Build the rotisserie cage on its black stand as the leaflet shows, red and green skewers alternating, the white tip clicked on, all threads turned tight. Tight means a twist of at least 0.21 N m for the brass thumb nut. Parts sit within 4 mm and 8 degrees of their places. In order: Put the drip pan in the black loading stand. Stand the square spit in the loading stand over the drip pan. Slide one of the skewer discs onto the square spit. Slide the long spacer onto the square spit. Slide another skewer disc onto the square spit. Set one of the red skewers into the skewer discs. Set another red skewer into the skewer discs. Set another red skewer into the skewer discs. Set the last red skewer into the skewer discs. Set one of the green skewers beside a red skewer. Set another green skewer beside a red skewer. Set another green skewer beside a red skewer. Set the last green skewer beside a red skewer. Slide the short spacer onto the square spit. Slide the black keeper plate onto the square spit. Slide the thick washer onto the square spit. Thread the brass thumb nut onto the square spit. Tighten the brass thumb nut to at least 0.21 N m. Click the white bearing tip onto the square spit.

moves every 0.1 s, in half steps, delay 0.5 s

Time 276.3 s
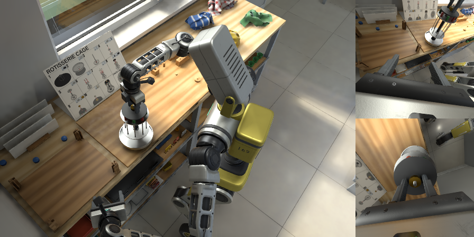C555 R468757444500600500573500432039e518708495 L454758344478557579596500527080e533754299

R500500500500402500500
R500500500500438500500
R500500500500478500500
hold
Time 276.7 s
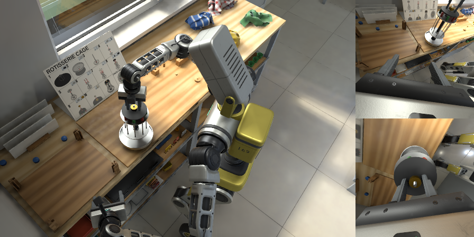C555 R468757444500600500599500514039e517711496 L454758344478557579596500527080e533754299

hold
R500500500500508500483
R500500500500522500500
R500500500500556500500e502488498
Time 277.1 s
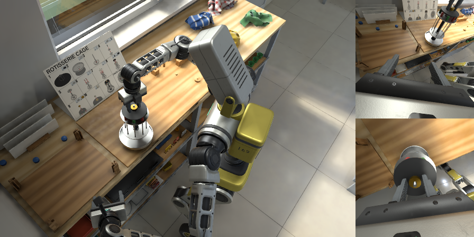C555 R468757444500600500576500564039e517712496 L454758344478557579596500527080e533754299

R500500500500588500500
R500500500500604500500
R500500500500608500490
R500500498500608500500
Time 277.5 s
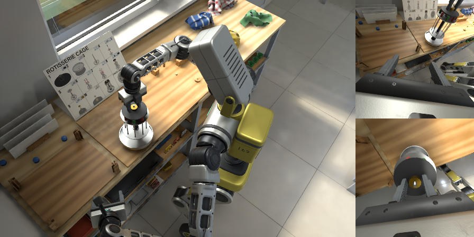C555 R468757444500600500578500562029e517712496 L454758344478557579596500527080e533754299

R500500498500604500500
R500500500500578500500
R498500500500552500500
R498500500500540500500
